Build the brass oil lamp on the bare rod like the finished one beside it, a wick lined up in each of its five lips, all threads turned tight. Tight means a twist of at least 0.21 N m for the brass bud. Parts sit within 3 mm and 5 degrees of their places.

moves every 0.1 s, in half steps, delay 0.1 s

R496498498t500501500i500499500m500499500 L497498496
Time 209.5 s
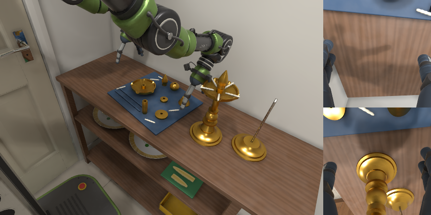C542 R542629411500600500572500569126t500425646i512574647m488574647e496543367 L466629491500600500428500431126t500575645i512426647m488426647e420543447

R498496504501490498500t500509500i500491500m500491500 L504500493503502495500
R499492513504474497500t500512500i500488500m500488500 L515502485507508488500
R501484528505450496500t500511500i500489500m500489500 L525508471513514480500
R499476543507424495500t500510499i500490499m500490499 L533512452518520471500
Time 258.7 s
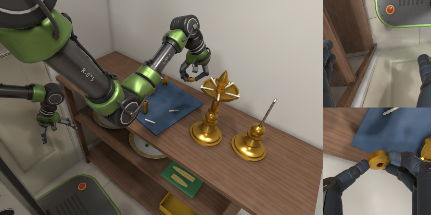C542 R541614429499598522401496513025t500480643i512524646m488520646e476594357 L389696412515598509418517445126t500575645i512426647m488426647e333594376

R607400442
R610410433501500503500
R608422420504496502500
R607436406507494499500
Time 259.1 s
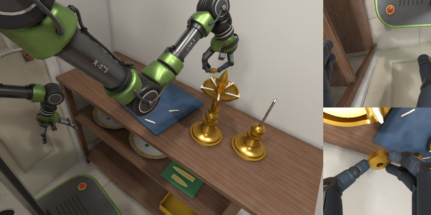C542 R559597421498598520401495516025t500480643i512524646m488520646e490586361 L389696412515598509418517445126t500575645i512426647m488426647e333594376

R603450392510492499500
R599464381513490498500
R596474375514488499500
R591484372514486499500
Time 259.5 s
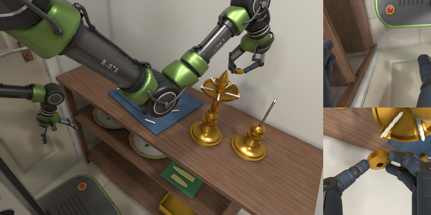C542 R577588404497597524401494511025t500480643i512524646m488520646e502582355 L389696412515598509418517445126t500575645i512426647m488426647e333594376

R589490371515486497500
R580498384513488498500
R564508405510490499500
R542512436507494499500
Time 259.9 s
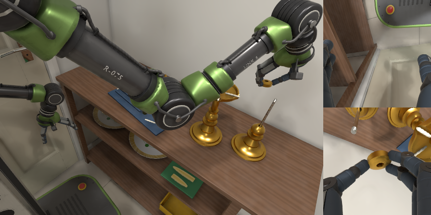C542 R593586384495595532400494503025t500480643i512524646m488520646e510579343 L389696412514598509418517445126t500575645i512426647m488426647e333594376

R521508466
Rt500523490i500474490
hold
hold
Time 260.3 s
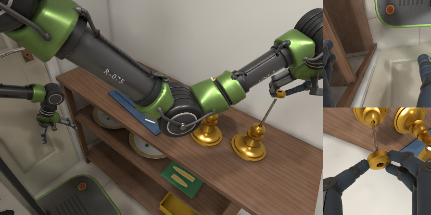C542 R599588376494593535400493500025t500480643i512524646m488520646e513578338 L389696412514598510418517445126t500575645i512426647m488426647e333594376

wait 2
R496496500
hold
R495496502
hold
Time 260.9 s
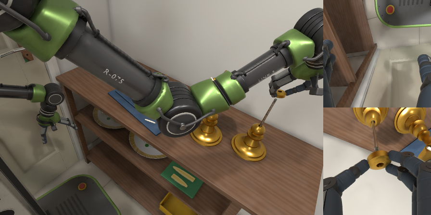C542 R599588376494594535400494500025t500480643i512524646m488520646e512579338 L389696412514598510418517445126t500575645i512426647m488426647e333594376

hold
hold
R500500500504498505500
R500502500509496509500
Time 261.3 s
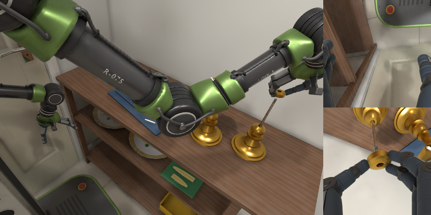C542 R599588376494594535400494500025t500480643i512524646m488520646e512579338 L389696412514598510418517445126t500575645i512426647m488426647e333594376

R503506499513494514500
R503510499515494515500
R501514498
R500518500506496506500
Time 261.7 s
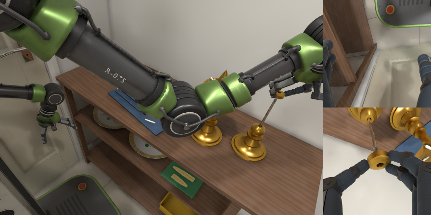C542 R599590376486590541401486496025t500480643i512524646m488520646e514577336 L389696412514598510418517445126t500575645i512426647m488426647e333594376

R497520501504498502500
R497522501
R496534500t500522491m500479491
R496548500
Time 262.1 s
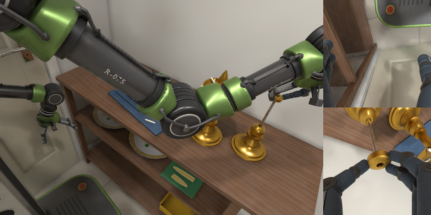C542 R599593376484589543401485495025t500480643i512524646m488520646e514577335 L389696412514598510418517445126t500575645i512426647m488426647e333594376

R496566500
R497578501
R497586501
R497588501
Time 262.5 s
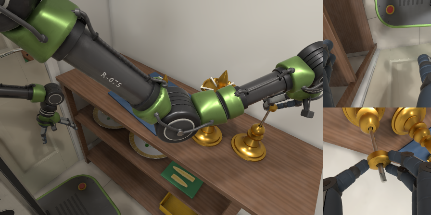C542 R599605376484589543401484495025t500480643i512524646m488520646e512580335 L389696412514598510418517445126t500575645i512426647m488426647e333594376

R497584501
R496578500
R496562498
R496544498
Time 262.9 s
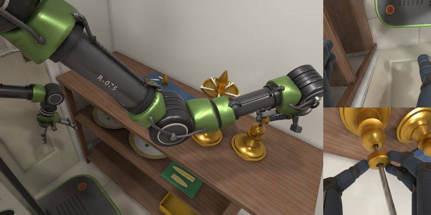C542 R599619376483589543401484495025t500480643i512524646m488520646e508583334 L389696412514598510418517445126t500575645i512426647m488426647e333594376

R498524499
hold
hold
hold
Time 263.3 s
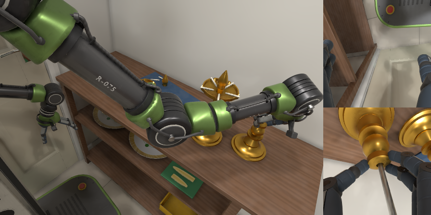C542 R599624376484589543401485495025t500480643i512524646m488520646e507584334 L389696412514598510418517445126t500575645i512426647m488426647e333594376

R497498501t500517494i500480493m500484494
Rt500506498i500493498m500495498
Rt500499500i500501500m500501500
Rt500498500i500502500m500502500
Rt500497500i500503500m500504500
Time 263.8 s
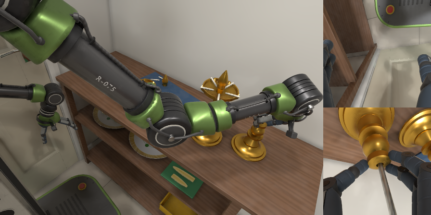C542 R599624376484589543401485495028t500478644i512526646m488521646e507584334 L389696412514598510418517445126t500575645i512426647m488426647e333594376

R495494497t500496500i500504500m500505500
R489482478499502497500t500492501i500506500m500509500
R476468457498506495500i500504500
R441456445498518487500t500494501i500502500
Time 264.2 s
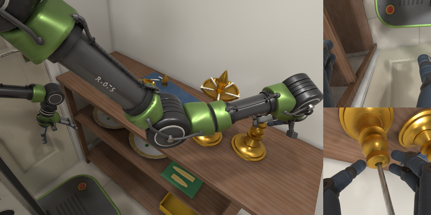C542 R599623375485589543401485495039t500472644i512531646m488527646e507584334 L389696412514599509418517445126t500575645i512426647m488426647e333594376

R403452444498526483500t500497501m500503501
R367468464499526481500
R347490487499520486500
R341514511499514490500t500499500
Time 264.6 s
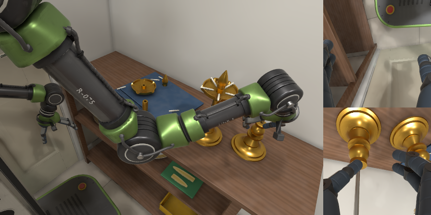C542 R584616366499590543401495509046t500468645i512532646m488532647e491595329 L389696412514598510418517445126t500575645i512426647m488426647e333594376

R341526527497508494500
R343530537496506495500
R346528543495506497500
R349526551491506500500
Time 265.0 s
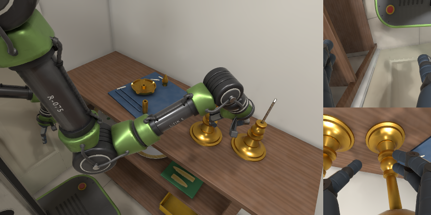C542 R558620371506591541401500514047t500467645i512532646m488532647e465604327 L389696412514598509418517445126t500575645i512426647m488426647e334594376

R353522561487504499500
R358518572484502500500
R363518582481498501500
R372518592477494504500
